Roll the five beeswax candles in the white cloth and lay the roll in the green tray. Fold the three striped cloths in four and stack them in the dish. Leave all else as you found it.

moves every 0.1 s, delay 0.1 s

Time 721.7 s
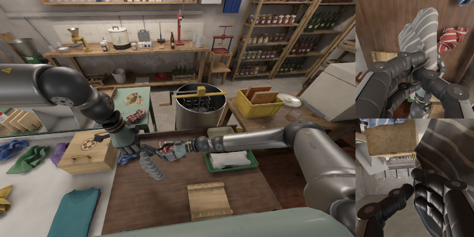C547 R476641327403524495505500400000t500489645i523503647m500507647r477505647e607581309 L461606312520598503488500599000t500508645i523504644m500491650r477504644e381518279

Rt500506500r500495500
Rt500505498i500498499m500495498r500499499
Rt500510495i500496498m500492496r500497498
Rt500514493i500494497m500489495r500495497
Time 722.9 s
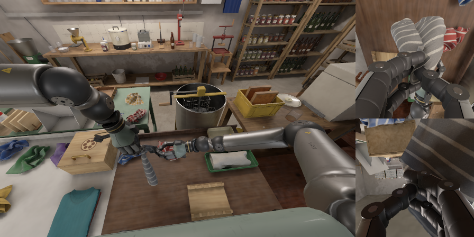C547 R476641327403524495505500400000t500494645i523495644m500508649r477497645e607581309 L461606312520598503488500599000t500508645i523504644m500491650r477504644e381518279

hold
hold
hold
R503499499501500498500 L499500499
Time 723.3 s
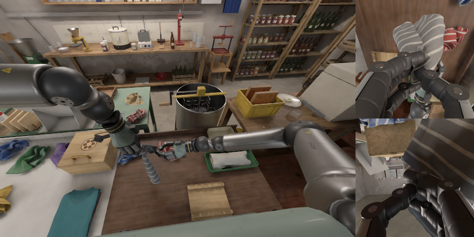C547 R476641327403524495505500400000t500494645i523495644m500508649r477497645e607581309 L461606312520598503488500599000t500508645i523504644m500491650r477504644e381518279

R505498500501500495500 L498501500500500501500
R506497500500500493500e502484505 L497502501500500502500
R508496500500500491500 L497503501500500503500
R510495501501499489500 L496504501500500504500
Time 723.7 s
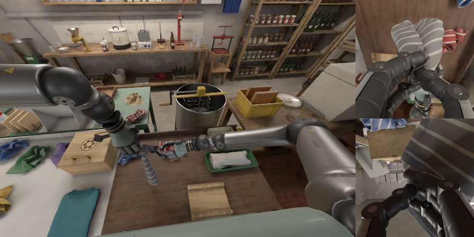C547 R478641327405532495505500400000t500494645i523495644m500508649r477497645e608574310 L460607312518598503488500599000t500508645i523504644m500491650r477504644e382518280

R510495501501499488500 L496504502499500504500
R510494501501499487500 L496505503499500504500
R510494502501499486500 L495506503500500504500
R509494501501499487500 L495506503500500504500
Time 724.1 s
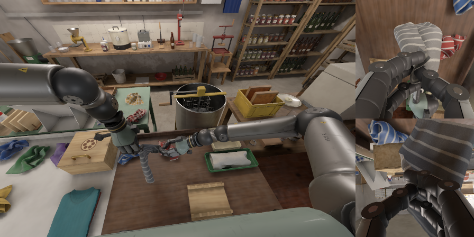C547 R483639328413549495506501400000t500494645i523495644m500508649r477497644e609564312 L458609314512599501488500599000t500508645i523504644m500491650r477504644e385517283

R509493500501499487500 L495506503500500504500
R509493500501499487500 L496506503500500504500
R509493500501499487500 L497507503500500504500
R508493500501499487500 L496507503500500504500
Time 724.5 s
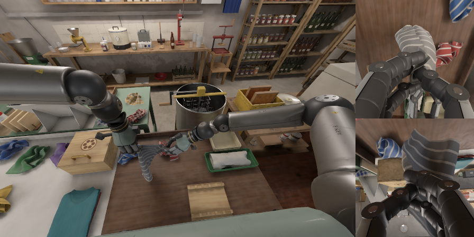C547 R487637329424565495508501400000t500494645i523495644m500508649r477497644e608555314 L456612316506600501488500599000t500508645i523504644m500491650r477504644e388517286

R508492500501499487500e487473509 L496507503500500504500
R508492500501499486500e485474509 L496508504500500504500
R507492500501499486500e482477509 L497509504500500504500
R507492500501499487500e480477508 L497509504499500504500
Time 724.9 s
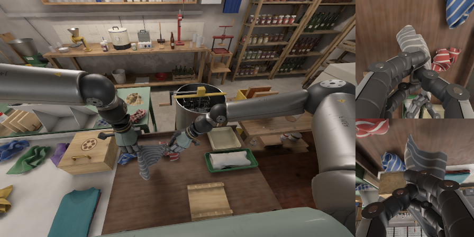C547 R491635329439579495509501400000t500494645i523495644m500508649r477497644e602545318 L454617318500600500488500599000t500508645i523504644m500491650r477504644e392518290

R507491500501499487500e481477507 L498508505499500504500
R507491498501500486500e478479507 L498510504500500504500
R506490498501500487500e477478506 L498509505500500504500
R506491499501499487500 L498510505500500504500
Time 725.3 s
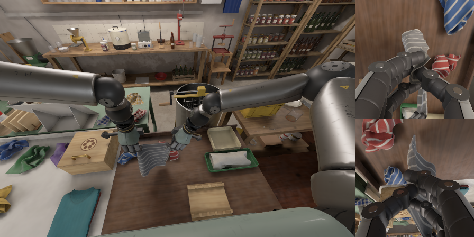C547 R495631329456590496510501400000t500494645i523495644m500508649r477497644e593534320 L453621320494600499488500599000t500508645i523504644m500491650r477504644e396519293

R506491499501499487500 L498510504500500504500
R504491499501499488500 L499509504500500504500e513501509
R504493499501499490500 L500507504500500503500
R503494498501500492500 L500506503500500502500
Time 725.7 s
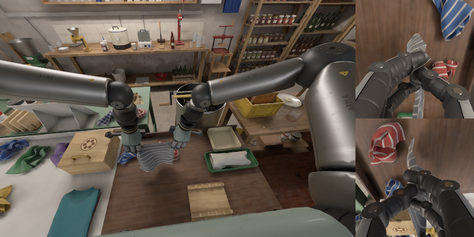C547 R497628329473596498511501401000t500494645i523495644m500508649r477497644e584527321 L452625323488599499488500599000t500508645i523504644m500491650r477504644e402520297

R502495498500500494500 L500504501500500502500
hold
R501499499 L500500499
hold
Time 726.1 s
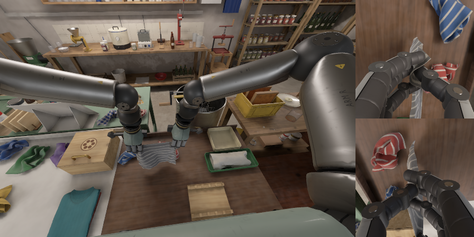C547 R498626329480598498511500401000t500495645i523495644m500508649r477497645e580524321 L452627324486599498488500599000t500508645i523504644m500491650r477504644e403521298

L501499499
hold
hold
hold
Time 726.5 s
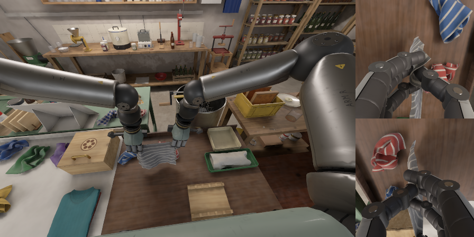C547 R498626329480598498511500401000t500495645i523495644m500508649r477497645e580524321 L452627324486599498488500599000t500508645i523504644m500491650r477504644e403521298

hold
L499499498
hold
hold
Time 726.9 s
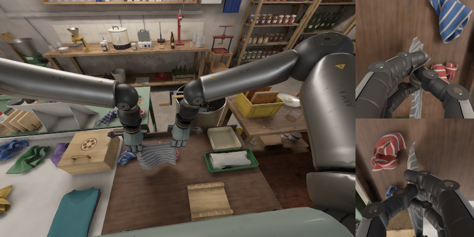C547 R498626329480598498511500401000t500495645i523495644m500508649r477497645e580525321 L452627323486599498488500599000t500508645i523504644m500491650r477504644e403521298

hold
hold
hold
hold
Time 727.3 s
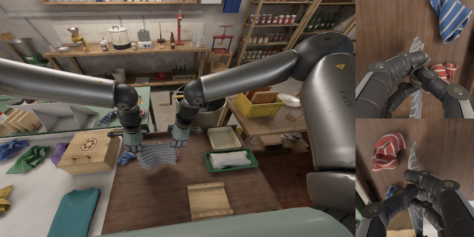C547 R498626329480598498511500401000t500495645i523495644m500508649r477497645e580525321 L452627323486599498488500599000t500508645i523504644m500491650r477504644e403521298

hold
hold
hold
hold
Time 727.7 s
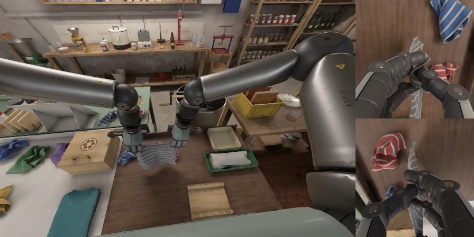C547 R498626329480598498511500401000t500495645i523495644m500508649r477497645e580525321 L452627323486599498488500599000t500508645i523504644m500491650r477504644e403521298

hold
R500500499501500499500 L500500499
R500500500501500498500 L500500500500500501500
R500500500500500497500 L501500501
R500501501500500496500 L502501501500500502500
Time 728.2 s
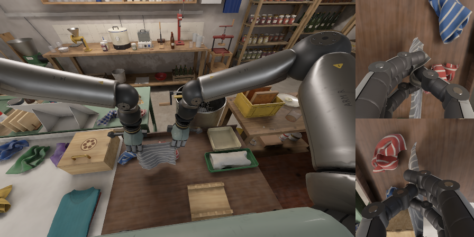C547 R498627329482598498511500401000t500495645i523495644m500508649r477497645e578524322 L452627324485599498488500599000t500508645i523504644m500491650r477504644e404521299

R499501501501500495500 L502501501500500503500
R499501501501499495500 L501501502500500503500
R499501501501499495500 L501501502500500502500
R499501501501500496500 L501501501500500502500
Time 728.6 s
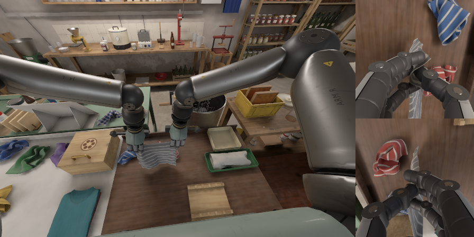C547 R498628330490599499512500401000t500495645i523495644m500508649r477497645e572523322 L452628325482598498488500599000t500508645i523504644m500491650r477504644e407521301

R500500501501500497500 L501501500500500502500
R500500500500500498500 L501500500
R500500499500500499500
hold
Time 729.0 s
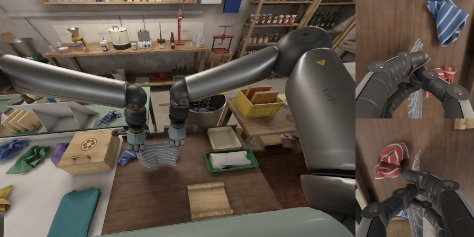C547 R498628331493600499512500401000t500495644i523495644m500508649r477497645e569522323 L452628326480598498488500599000t500508645i523504644m500491650r477504644e409521302

hold
hold
hold
R501499499
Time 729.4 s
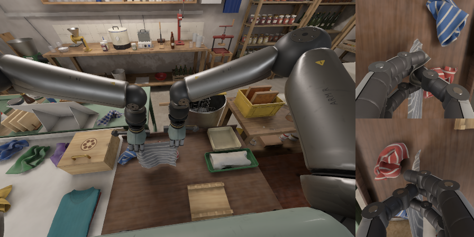C547 R498628331493600500512500401000t500495644i523495644m500508649r477497645e569522323 L452628326480598498488500599000t500508645i523504644m500491650r477504644e409521302

hold
hold
hold
R500502498 L501502498
R500505497 L501505496
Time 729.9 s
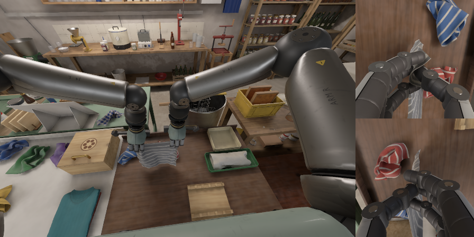C547 R498628331493600500512500401000t500495644i523495644m500508649r477497645e569523323 L452628326480598498488500599000t500508645i523504644m500491650r477504644e409521302

R501508495 L501509495
R502511493 L501511493500500501500
R502511489 L502511489
R502509485 L502509485
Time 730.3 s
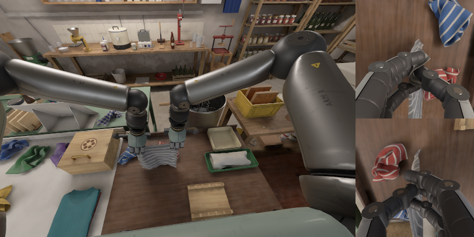C547 R498633329493600499512500401000t500495644i523495644m500508649r477497645e569525324 L453633323479598498488500599000t500508645i523504644m500491650r477504644e410524303

R502507482e497502501 L502507481
R502505481 L502505481
R502507481 L502507482
R502510483 L502509483
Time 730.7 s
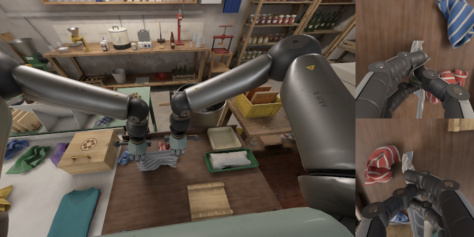C547 R499636322493600500512501401000t500495644i523495644m500508649r477497645e568527324 L454636316479598498488500599000t500508645i523504644m500491650r477504644e410527304

R502512485 L502512485
R502513487 L502513486
R502514487 L502514486e504508504
R502514486 L502514486
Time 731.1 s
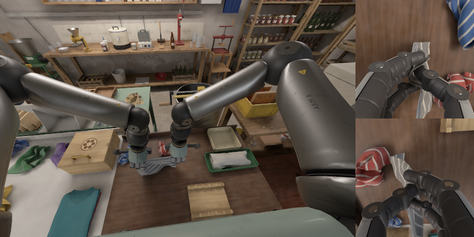C547 R500642316493600500512500401000t500495644i523495644m500508649r477497645e566531326 L454642310479598498488500599000t500508645i523504644m500491650r477504644e411530305

R502514485 L502513486
R502513487 L502513487
R502514487 L501514486
R502514486 L501513486
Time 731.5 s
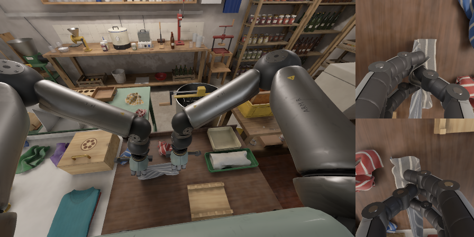C547 R500648310493600500512501401000t500495644i523495644m500508649r477497645e565536327 L455648305479598498488500599000t500508645i523504644m500491650r477504644e413535308

R502514486 L502514487
R502513486 L502514487
R502513487e491509501 L502513486
R502514486e490508501 L502513486
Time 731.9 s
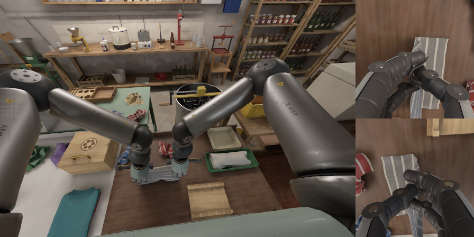C547 R501655304493600500512500401000t500495644i523495644m500508649r477497645e562541328 L456655299479598498488500599000t500508645i523504644m500491650r477504644e415541309

R502512485e493512501 L501512485
R502511485501500500500 L501511484501500500500
R502511485 L502511485
R502512484502500500500 L502512484502500500500
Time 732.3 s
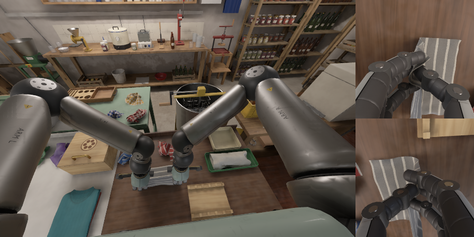C547 R502661299493600500512501401000t500495644i523495644m500508649r477497645e558546328 L456661293479598499488499599000t500508645i523504644m500491650r477504644e418547311

R502512484 L502511484
R502511484502500500500 L502511483502500500500
R503511484 L502511484
R503511483502500500500 L502511484501500500500
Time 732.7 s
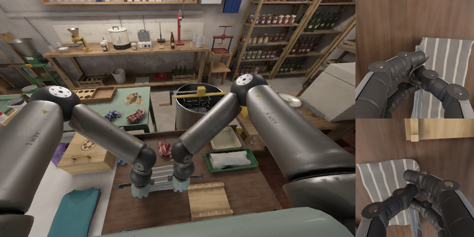C547 R503666292493600503512504401000t500495644i523495644m500508649r477497645e554552328 L457666286479598501488496599000t500508645i523504644m500491650r477504644e422553312

R502511484 L502511484502500500500
R502511485501500500500 L502511484e514512502
R502511485502500500500 L502511483501500500500e518509502
R501508489 L502510485502500500500e517509502
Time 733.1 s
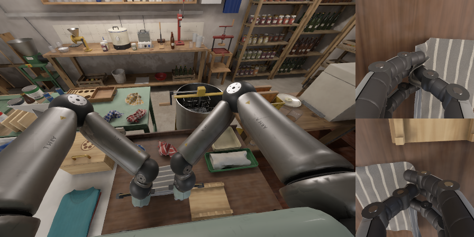C547 R504671286493600505512506401000t500495644i523495644m500508649r477497645e549559327 L458671280478598503488494599000t500508645i523504644m500491650r477504644e428559313

R501503495 L501506490
L501501497500500500500
hold
hold
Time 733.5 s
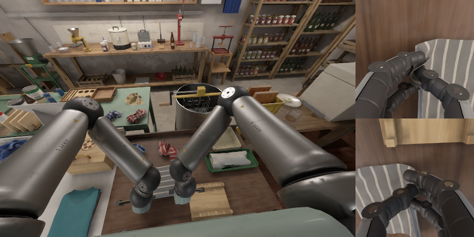C547 R504673284493600506512507401000t500495644i523495644m500508649r477497645e548560327 L458674277478598504488493599000t500508645i523504644m500491650r477504644e431561314

hold
R500498500499500501500 L500499501499500499500
R500497503498500502500 L499497503499500498500
R499497506497500502500 L499496506498500497500
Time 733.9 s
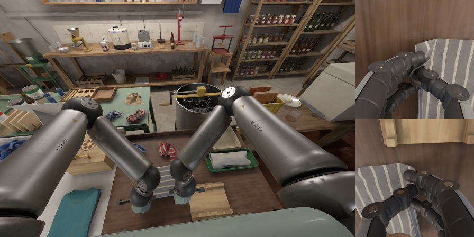C547 R504672284492600505512506401000t500495644i523495644m500508649r477497645e550559328 L458674278480598503488494599000t500508645i523504644m500491650r477504644e428560313

R499496508496500502500 L499495509497500496500e466496493
R499495509495501503500 L498494511496500496500e458500490
R498495511495501504500 L497493513495500495500e457501485
R498495512495500503500 L498493514495500495500e461500485
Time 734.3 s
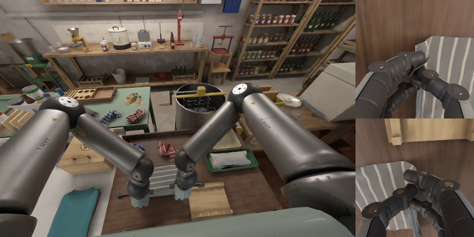C547 R503671288488599498511500401000t500495644i523495644m500508649r477497645e560556328 L458671282485599498488500599000t500508645i523504644m500491650r477504644e412559309

R499495513494500502500 L498494514495500496500e470499487
R499496513494500502500 L498496514495500497500e480496491
R499497514494500502500 L499497515495500497500e486492494
R499498515494500501500e515501498 L499497515494500498500e492492497
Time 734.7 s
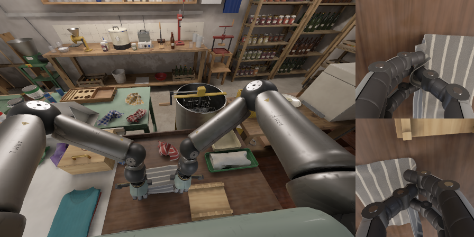C547 R502669294485598490512492401000t500495644i523495644m500508649r477497644e568554328 L457669288491599490488509599000t500508645i523504644m500491650r477504644e403557305

R499498515494500500500e515507498 L499498515494500499500e495496498
R499499514494500500500 L499499515495500499500e499500499
R499501515494500500500 L499500515495500499500e500499500
R499502515495500499500 L498502514495500500500e504500502
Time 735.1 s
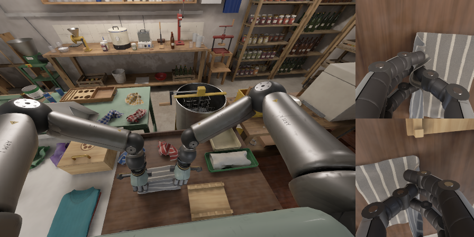C547 R501668301484597481512482402000t500495644i523495644m500508649r477497644e572556327 L456669295494598482489518598000t500508645i523504644m500491650r477504644e401556304

R498503514495500499500 L498503514495500500500e504501502
R498504514495500499500 L498504514495500500500e506502503
R499505514496500499500 L499505514495500500500e507503503
R499505514496500500500 L499506514496500499500e508504504
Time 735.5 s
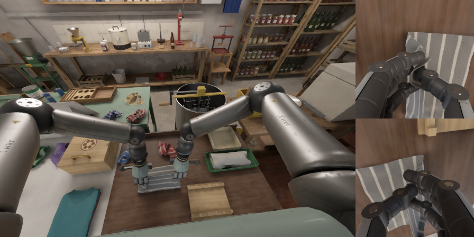C547 R500670308486595473511474404000t500495644i523495644m500508649r477497644e571557328 L455670302494596474489526596000t500508645i523504644m500491650r477504644e404556305

R500507513496500500500 L499507513496500499500
R499507513497500500500 L499507512497500500500
R499508513497500499500 L499508512497500500500
R499508512497500499500 L499508512497500500500
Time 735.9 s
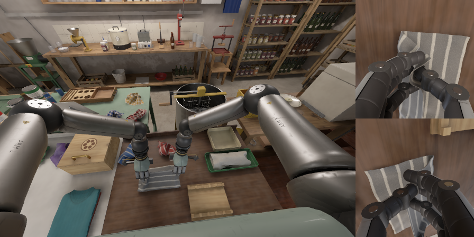C547 R500673314486593467511469406000t500495644i523495644m500508649r477497644e568559328 L454674308495595468489531594000t500508645i523504644m500491650r477504644e407559306

R499509511497500500500 L499509511497500500500
R499510511498500500500 L499510510498500500500
R499510510498500500500 L499510510498500500500
R500510509498500500500 L499511509498500500500
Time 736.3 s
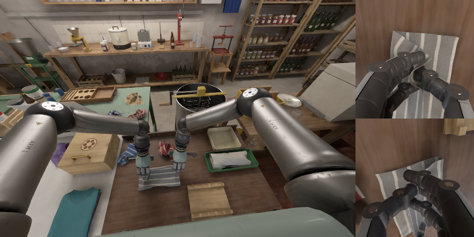C547 R499678319487592463511464407000t500495644i523495644m500508649r477497644e564563327 L454678313495593464489536593000t500508645i523504644m500491650r477504644e412562308

R500511509499500500500 L499511509
R499510508499500500500 L500510508499500500500
R499508507499500500500 L500508506
R500506505 L500506505499500500500
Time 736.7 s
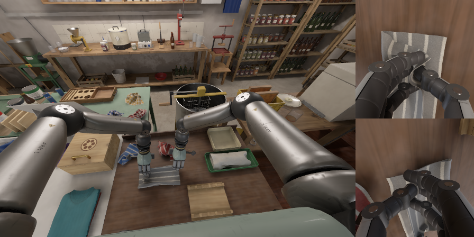C547 R499683323487591460511462408000t500495644i523495644m500508649r477497644e560566327 L453683317495592461489538592000t500508645i523504644m500491650r477504644e416566309

R500504503500500500500 L499504503
hold
hold
hold
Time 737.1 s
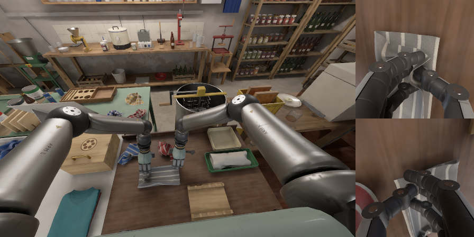C547 R498684324487591460511461408000t500495644i523495644m500508649r477497644e559567327 L453685319495592460489539591000t500508645i523504644m500491650r477504644e418567309

hold
R501498498 L500498498
R501497497 L501496497
R501495496 L501494496500500502500
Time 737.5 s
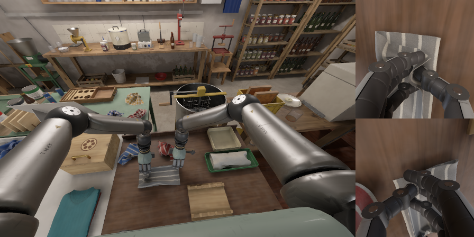C547 R498684324487591460511461408000t500495644i523495644m500508649r477497644e559567327 L453684318495592461489539592000t500508645i523504644m500491650r477504644e417566309

R501493495501501501500 L500493495501501503500
R501491494501501502500 L501491494501501503500
R501490493501500502500 L501490494501501503500
R501490493501501502500 L501489494501501503500
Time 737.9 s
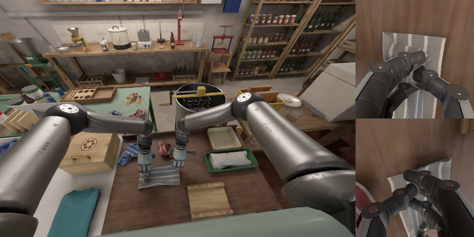C547 R499680322485591462511463408000t500495644i523495644m500508649r477497644e563565327 L453681316491592462489537592000t500508645i523504644m500491650r477504644e417564310

R500490493501501502500 L501489494501501503500
R501490494 L501490494501501503500
R500490493501500502500 L500491494501502503500
R498492494 L498493495
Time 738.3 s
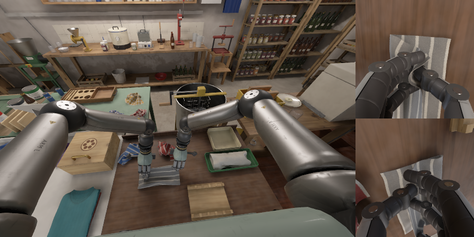C547 R499676319482591463511465407000t500495644i523495644m500508649r477497644e568563327 L453676314486592464489535593000t500508645i523504644m500491650r477504644e417561310

R496496497500501501500 L495495496500501502500
R493500500 L492499499
R491503501 L491503501499500501500
R492505503499500500500 L492506503
